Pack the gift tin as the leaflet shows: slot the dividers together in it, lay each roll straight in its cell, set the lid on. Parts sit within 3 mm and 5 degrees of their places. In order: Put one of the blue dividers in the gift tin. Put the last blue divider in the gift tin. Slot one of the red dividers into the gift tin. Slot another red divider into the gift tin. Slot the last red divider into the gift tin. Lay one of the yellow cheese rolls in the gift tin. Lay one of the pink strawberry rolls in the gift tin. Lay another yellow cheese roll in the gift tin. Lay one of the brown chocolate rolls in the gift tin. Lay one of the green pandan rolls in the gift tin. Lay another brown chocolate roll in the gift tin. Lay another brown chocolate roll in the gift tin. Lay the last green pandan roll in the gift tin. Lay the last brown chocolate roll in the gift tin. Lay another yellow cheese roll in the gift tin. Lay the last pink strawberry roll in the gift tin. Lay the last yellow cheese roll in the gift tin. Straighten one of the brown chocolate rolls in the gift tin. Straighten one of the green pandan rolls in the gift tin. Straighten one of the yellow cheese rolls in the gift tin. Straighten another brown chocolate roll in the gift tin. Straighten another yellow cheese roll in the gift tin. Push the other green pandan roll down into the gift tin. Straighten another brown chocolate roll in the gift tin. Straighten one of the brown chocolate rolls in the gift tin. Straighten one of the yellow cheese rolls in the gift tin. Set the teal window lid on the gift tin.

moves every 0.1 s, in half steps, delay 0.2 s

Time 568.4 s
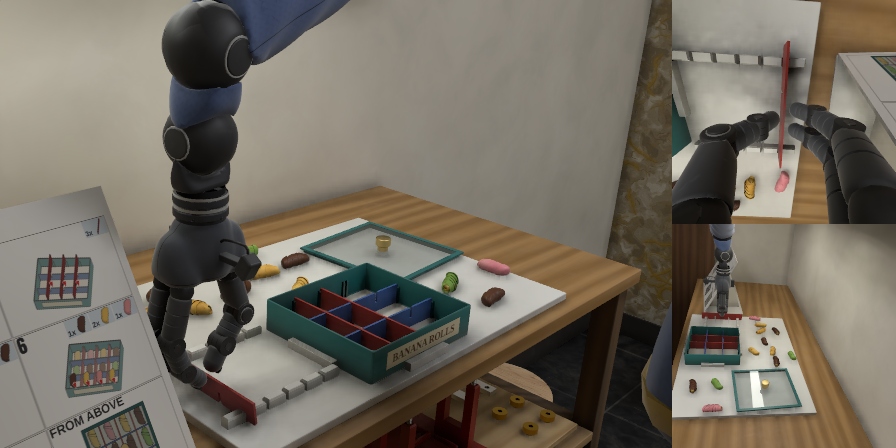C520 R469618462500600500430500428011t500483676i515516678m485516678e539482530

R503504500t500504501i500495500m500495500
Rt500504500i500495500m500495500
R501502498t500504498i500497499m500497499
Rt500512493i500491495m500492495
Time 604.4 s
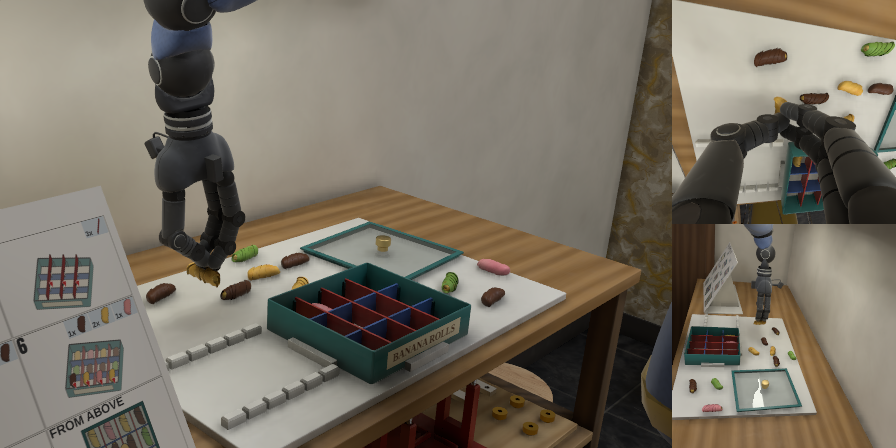C520 R463606515510599510572486568000t500496673i515504676m485504676e548472538

R546486504500586500500e531494528
R547494505500588500500e537500533
R547494505501586498500e542512540
R550498505501588498500e550528549
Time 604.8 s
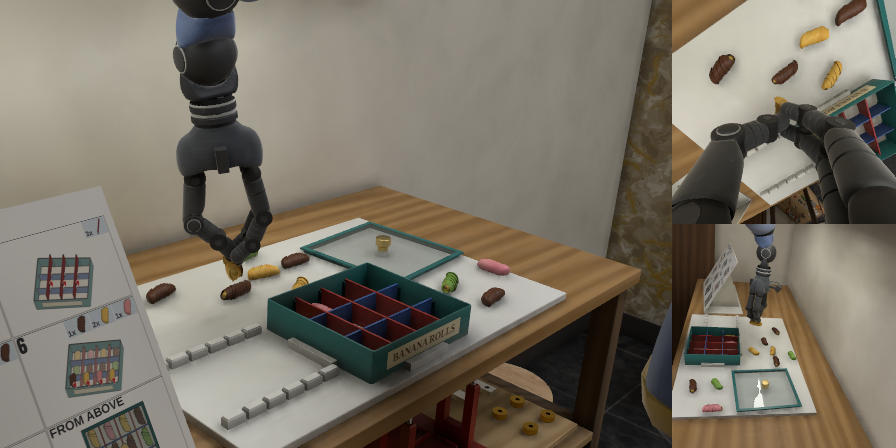C520 R473603516514599503598486513000t500496673i515504676m485504676e555472544

R547498505500586500500e552508543
R547498505502586501500e560502544
R549496504502586501500e566518549
R551498504500588500500
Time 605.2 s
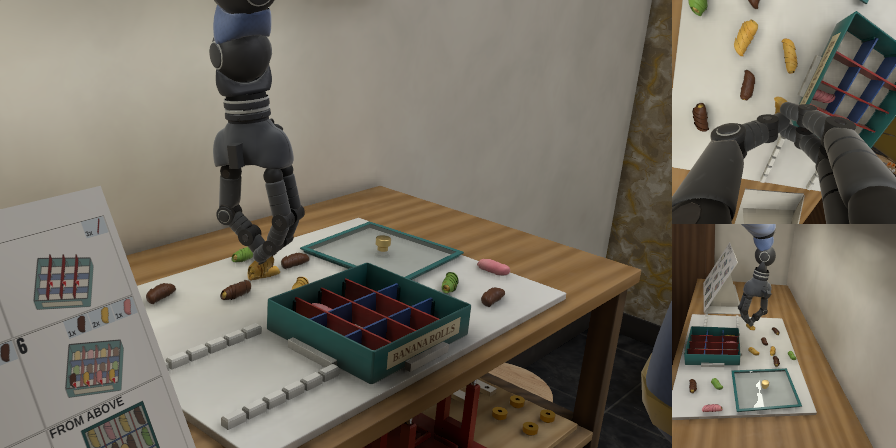C520 R483603518513599495587486452000t500496673i515504676m485504676e566473554

R550498505500588500500
R549500504503586500500
R547498503503586500500e569534542
R547498503502586501500e572532539
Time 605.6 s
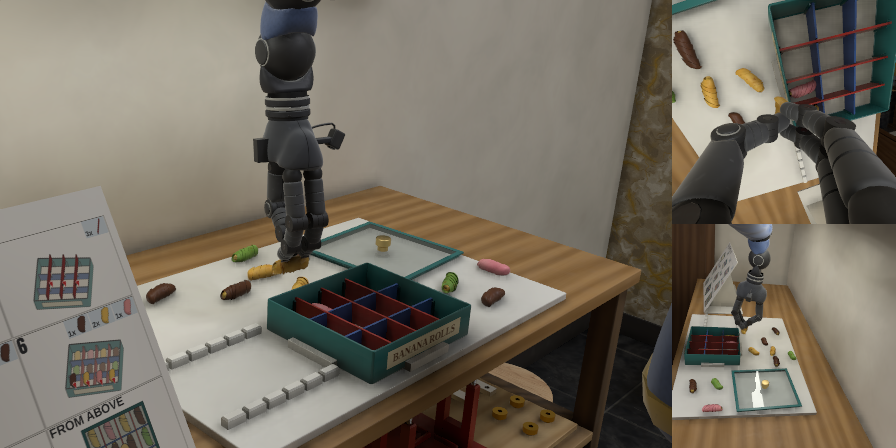C520 R493603519507599490541488410000t500496673i515504676m485504676e581478564

R550498502502588501500e576532537
R551502504502586501500e576532534
R547504503502584501500e569528529
R544510503500578500500e561528524
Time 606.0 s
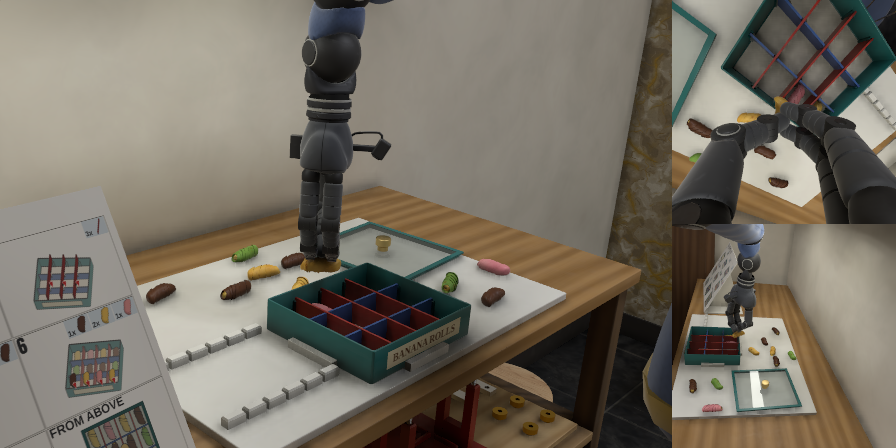C520 R503603520499599490480490403000t500496673i515504676m485504676e596484573

R538516501500566500500
R521510499500538500500
R508504496500514500500
hold
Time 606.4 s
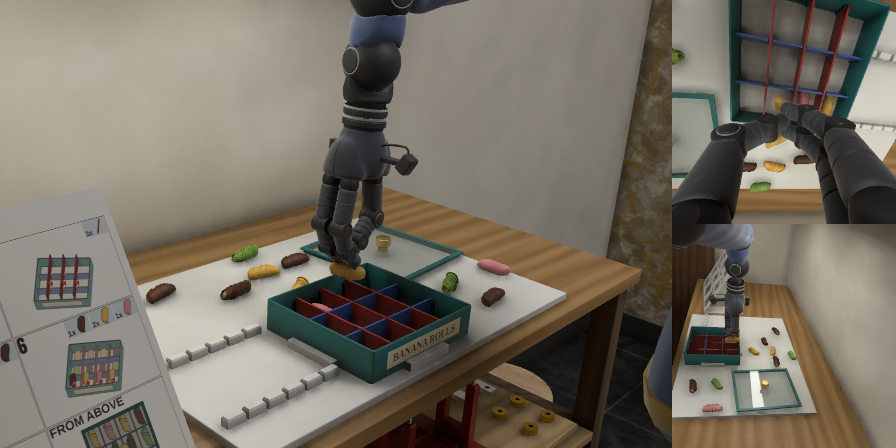C520 R512606521493599492435490425000t500496673i515504676m485504676e608490577

hold
hold
hold
hold
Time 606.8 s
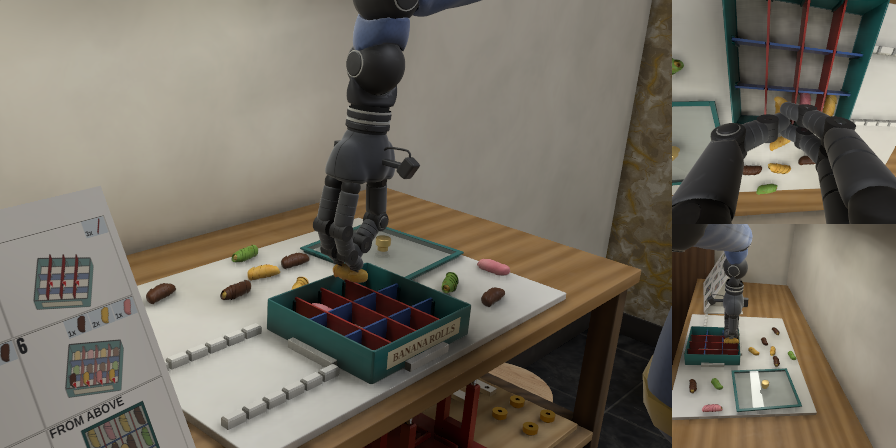C520 R512606521493599492433489427000t500496673i515504676m485504676e609491578

hold
hold
R501524498
R501548498
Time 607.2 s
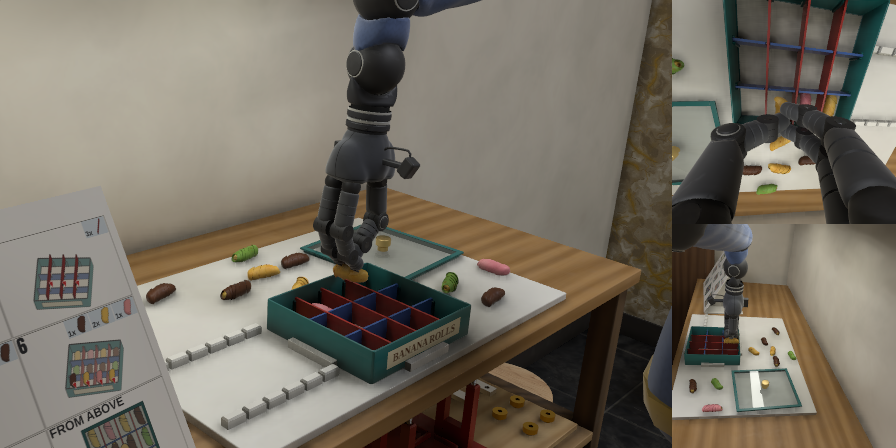C520 R512606521493599492433489427000t500496673i515504676m485504676e609491578

R501558498
R498546499
R500528497e496514499
R501508496502500501500e502504501
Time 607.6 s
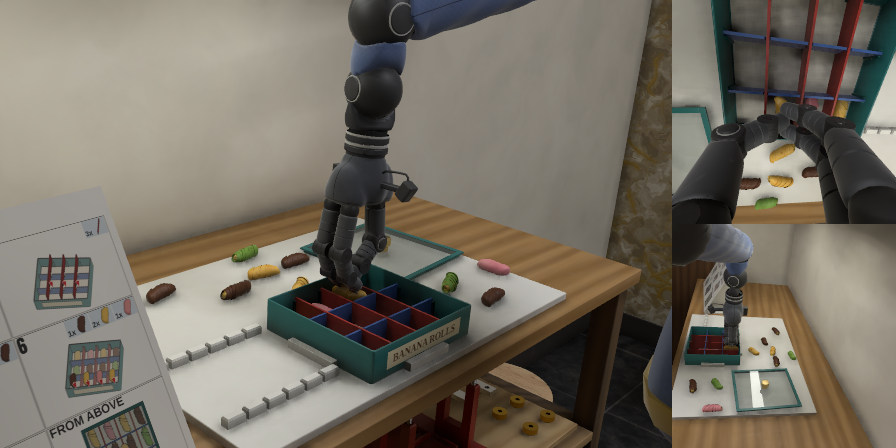C520 R512616521493599492433489426000t500496673i515504676m485504676e608496578

hold
hold
hold
Rt500505498i500495498m500496498
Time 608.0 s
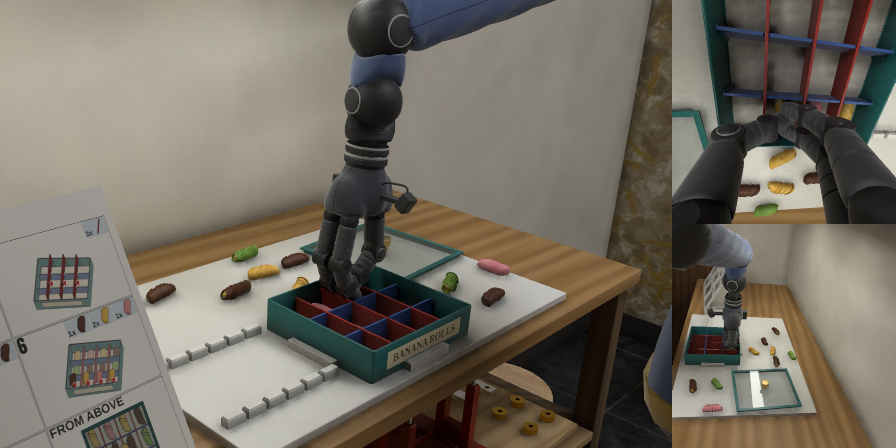C520 R512618521493599492433490426000t500496673i515504676m485504676e608498578

Rt500498501i500501500m500501500
Rt500491503i500507502m500507502
Rt500489503i500509502m500508502
Rt500488504i500509502
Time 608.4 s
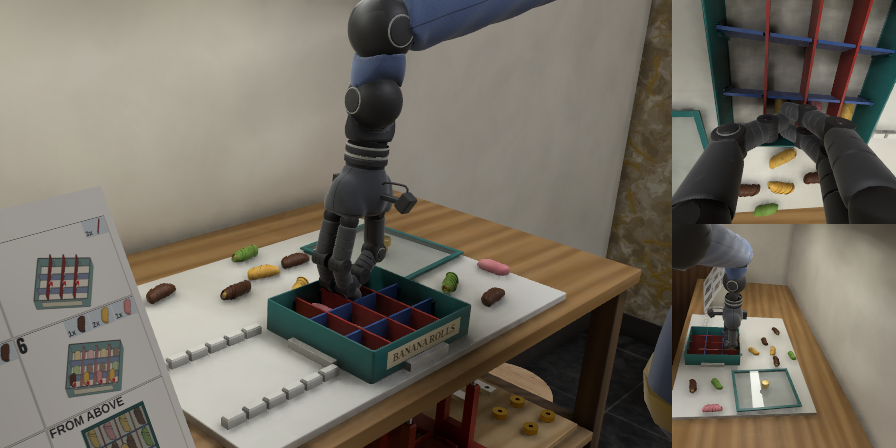C520 R512618521493599492433489426000t500496673i515505676m485505676e608498578

Rt500491502m500507501
Rt500491503i500507502m500507502
Rt500491503i500507502m500508502
Rt500490503i500508502m500508502
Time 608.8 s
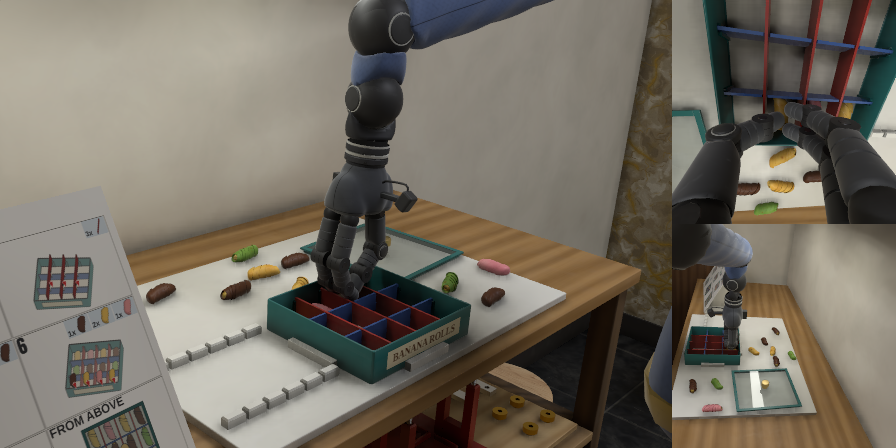C520 R512618521493599492433489426000t500489675i515510677m485509677e608498578

R501504498t500490503i500508502m500509502
Rt500489504i500508503m500509503
Ri500509503m500509504
Rt500488504m500510504
R501502498i500509503
R501500498t500487504i500510503m500511504
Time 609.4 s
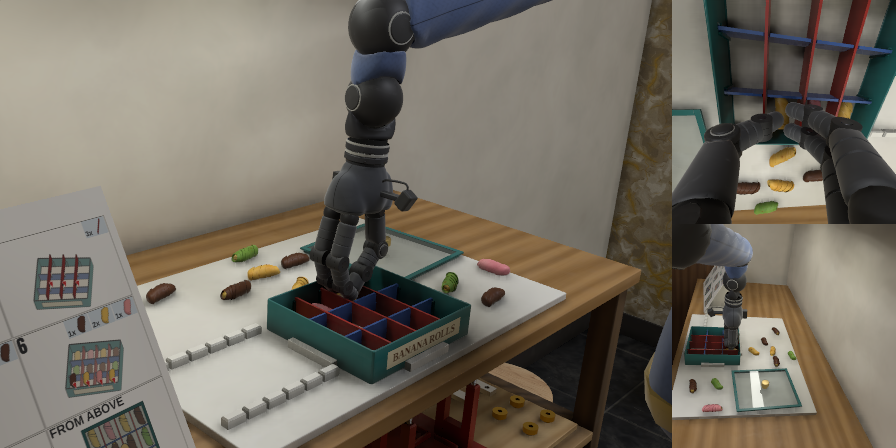C520 R512617521493599492433489426000t500488675i515511677m485511677e608497578

R501498496t500487505
R501498496t500487505i500509503m500511504
R503496497t500487504m500510503
R501494498m500510503
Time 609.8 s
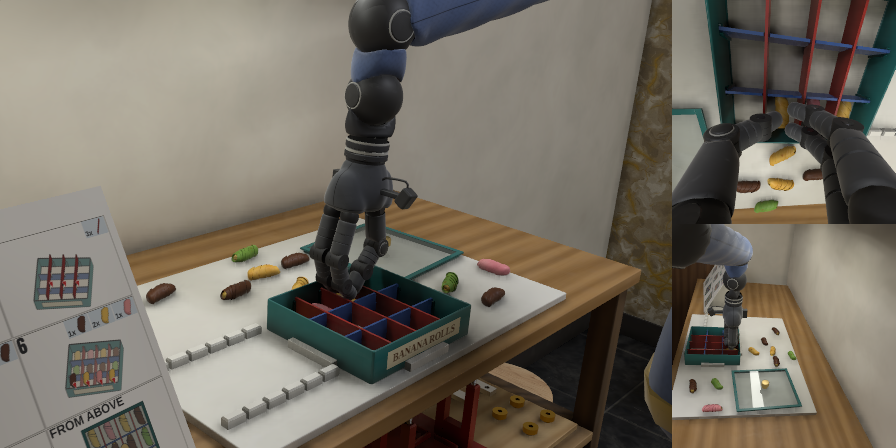C520 R512616521493599492433489426005t500486676i515514678m485513678e608497578

R501490498t500485503i500510502m500513502
R501484498t500485503
R501474498t500487502
R501462498t500491501i500497499m500500499
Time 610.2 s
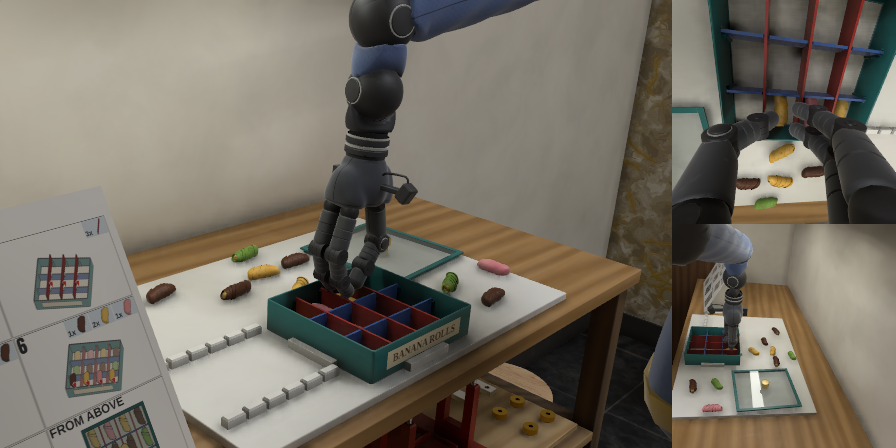C520 R512615521493599492433489426018t500480678i515521680m485520680e608496578

R501462498t500499500i500493498m500493498
Rt500509498m500491498
Rt500511498
Rt500509498
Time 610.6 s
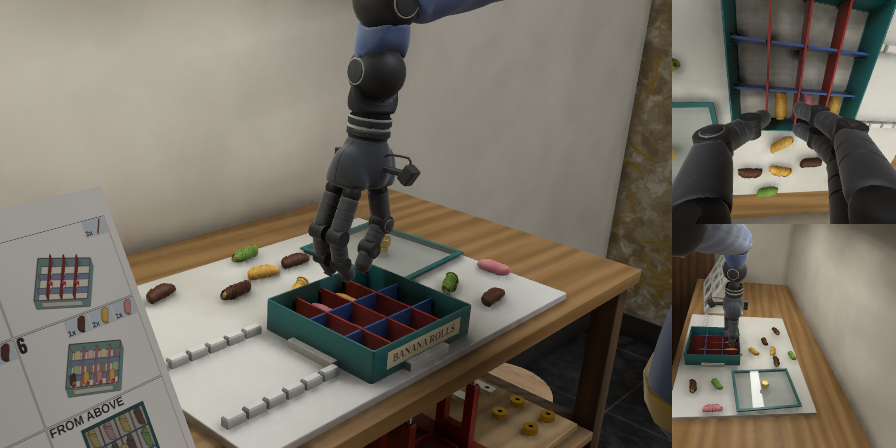C520 R512608521493599492433489426027t500471679i515520679m485522679e610493578

Ri500499500
R487498500500488500500
R465498505500462500500e469488490
R444498511500438500500e444484480
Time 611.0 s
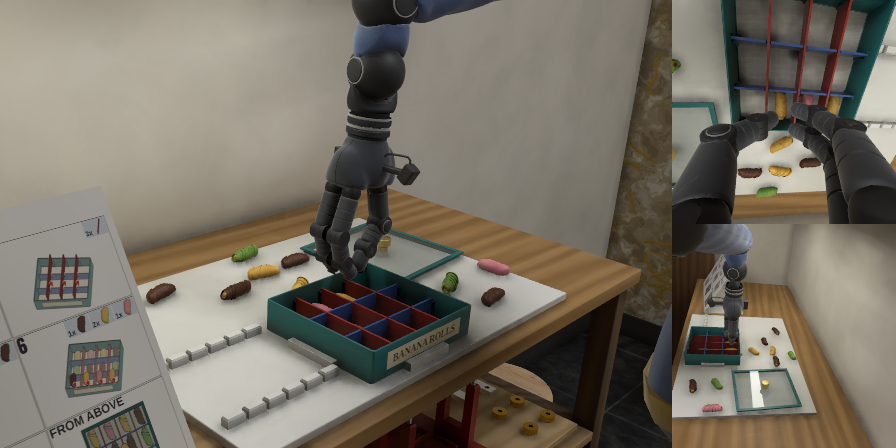C520 R512608521493599492434490426013t500481677i515517678m485517678e609492578

R433496512500426497500e434478476
R432498514498420499500e426480470
R430498512498418499500e420482465
R430498512500416500500e418478461
